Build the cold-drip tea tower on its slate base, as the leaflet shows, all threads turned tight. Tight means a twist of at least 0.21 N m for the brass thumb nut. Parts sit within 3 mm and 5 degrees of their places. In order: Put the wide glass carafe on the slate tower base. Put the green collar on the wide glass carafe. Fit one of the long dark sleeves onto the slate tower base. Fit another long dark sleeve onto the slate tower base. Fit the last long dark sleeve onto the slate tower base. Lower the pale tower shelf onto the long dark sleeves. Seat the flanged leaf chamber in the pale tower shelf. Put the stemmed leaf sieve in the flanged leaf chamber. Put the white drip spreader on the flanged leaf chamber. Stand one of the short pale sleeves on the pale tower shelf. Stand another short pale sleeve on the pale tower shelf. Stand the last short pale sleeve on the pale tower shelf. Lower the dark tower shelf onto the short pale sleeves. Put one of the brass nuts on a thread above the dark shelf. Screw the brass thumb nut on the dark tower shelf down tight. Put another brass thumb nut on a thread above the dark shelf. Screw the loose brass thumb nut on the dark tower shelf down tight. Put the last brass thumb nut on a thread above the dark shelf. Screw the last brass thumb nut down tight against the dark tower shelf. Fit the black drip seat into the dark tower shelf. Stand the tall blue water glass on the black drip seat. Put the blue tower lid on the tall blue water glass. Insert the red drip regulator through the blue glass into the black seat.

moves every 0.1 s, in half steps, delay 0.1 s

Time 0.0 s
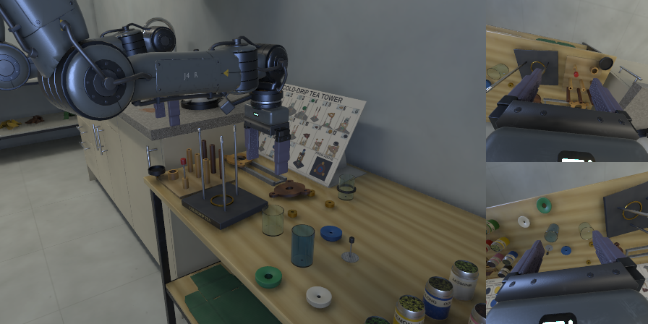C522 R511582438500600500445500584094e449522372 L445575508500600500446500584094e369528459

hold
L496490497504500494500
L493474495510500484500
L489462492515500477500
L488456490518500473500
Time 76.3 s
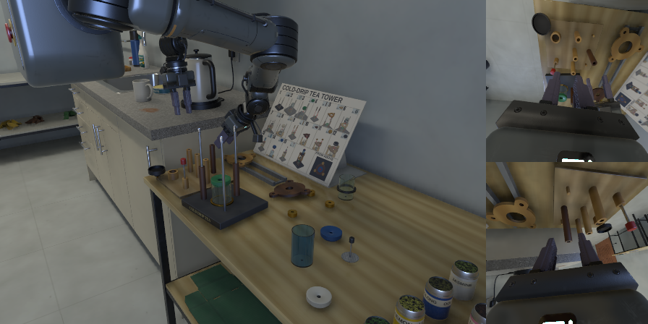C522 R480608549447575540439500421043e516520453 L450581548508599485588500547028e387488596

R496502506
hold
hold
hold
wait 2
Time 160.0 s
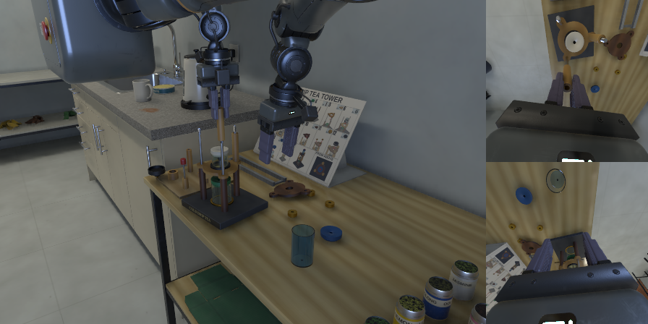C522 R517580445489599513421499439058e534488367 L484567481501600500593499536018e470466546

L500510500
L500510500
L500508500
hold
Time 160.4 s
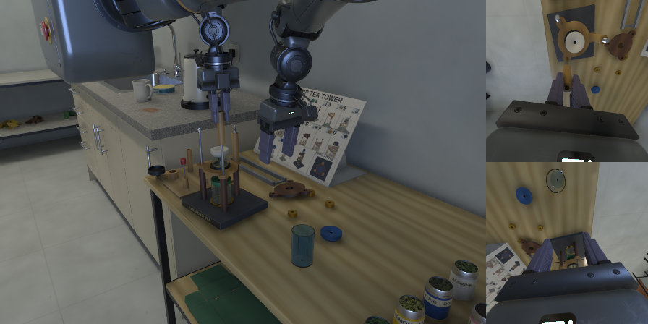C522 R517580445489599513421499439058e534488367 L484569481501600500593499536018e470467546

L500500500
hold
hold
L500520500
L500542500
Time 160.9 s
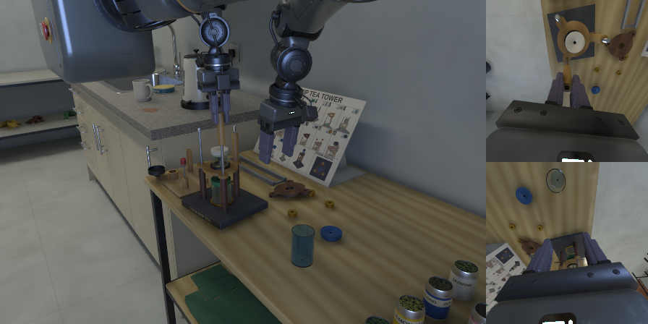C522 R517580445489599513421499439058e534488367 L484571481501600500593500536018e471469546

L499554498e514530491
L500556500e513532489
L500556500e512534492
L500554500e511536495
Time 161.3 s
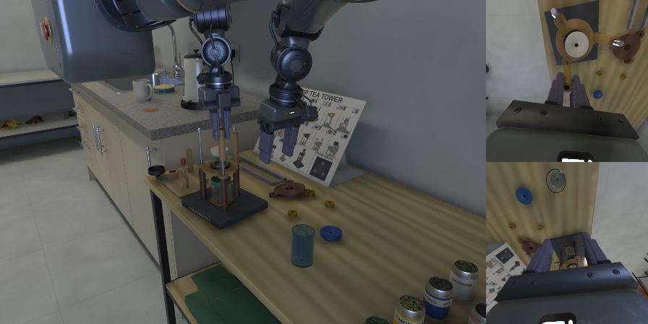C522 R517581445489599513421499439058e534488367 L484583481500600500593500536018e474476543

L500540500500500500500e508526494
L500526500
L500516500
L500510500
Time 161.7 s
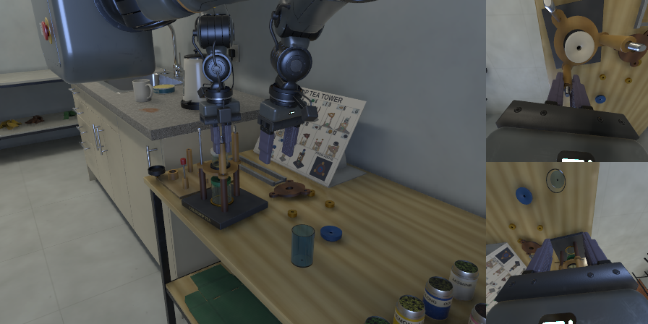C522 R517580445489599513421499439058e534488367 L484590481500600500593500536018e475480542

L500506500
hold
hold
L500502500500500500511
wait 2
